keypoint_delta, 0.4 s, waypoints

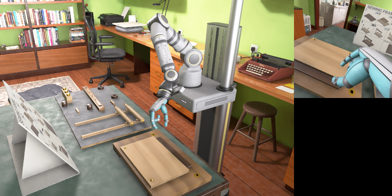R 55 515 852, 21 86 -46, -89 -2 -45, 20, tips 13 16 104, 13 62 105, 5 36 62. Base. Camera 620, 0 42 91, 100 0 0

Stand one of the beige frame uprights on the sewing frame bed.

R500500501500500502500500502t501500500i500499500m500501499 B505517500
